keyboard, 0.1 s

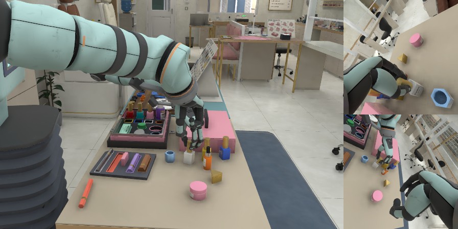R 43 274 605, 0 100 0, 61 0 79, 11, tips 14 23 90, 15 56 92, 5 37 62. L 60 404 817, 0 100 0, -68 0 73, 11, tips 13 -26 104, 17 -50 105, 3 -50 105. Base. Camera 466, 1 35 94, 100 -2 0

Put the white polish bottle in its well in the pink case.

R> x1 L> x11
